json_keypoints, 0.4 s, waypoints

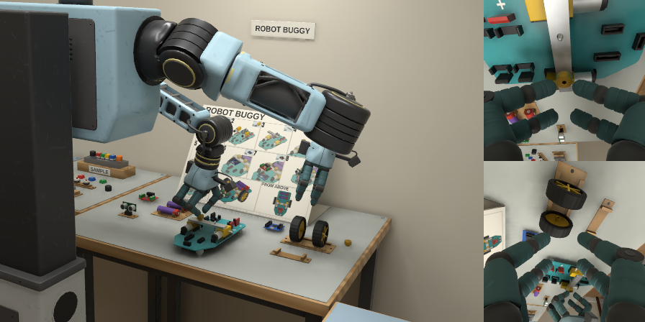R 450 -335 131, -8 23 -97, -94 -34 0, 30, tips 19 -23 130, 19 23 131, -19 23 131, -19 -23 131. L 349 -84 63, 2 24 -97, -99 11 0, 14, tips 19 15 109, 19 -15 109, -19 -14 108, -19 14 109. Base. Camera -739 -737 534, 87 42 -25, 45 -89 4
{"right": {"points": [460.4, -362.1, 247.0, 473.7, -326.5, 130.5, 427.1, -343.2, 130.6], "thumb": [18.6, -23.2, 130.5], "index": [18.6, 22.5, 130.7], "middle": [-18.6, 23.3, 130.6], "ring": [-18.6, -23.0, 130.7]}, "left": {"points": [346.7, -112.9, 179.2, 332.4, -82.3, 62.8, 366.6, -86.2, 62.7], "thumb": [18.6, 15.2, 109.3], "index": [18.6, -15.4, 109.2], "middle": [-18.6, -14.3, 108.4], "ring": [-18.6, 14.4, 108.7]}, "base": [0.0, 0.0, 0.000]}

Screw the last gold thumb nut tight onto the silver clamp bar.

{"right": {"points": [460.5, -362.0, 246.8, 473.8, -326.4, 130.4, 427.0, -343.1, 130.5], "thumb": [18.6, -22.7, 130.5], "index": [18.6, 23.2, 130.6], "ring": [-18.6, -22.7, 130.6]}, "left": {"points": [355.4, -109.9, 179.3, 321.4, -107.1, 63.0, 341.2, -79.0, 63.0], "thumb": [18.6, 15.8, 109.3], "index": [18.6, -15.7, 109.3], "middle": [-18.6, -15.1, 108.6], "ring": [-18.6, 14.8, 109.0]}, "base": [-0.2, -0.1, 0.000]}
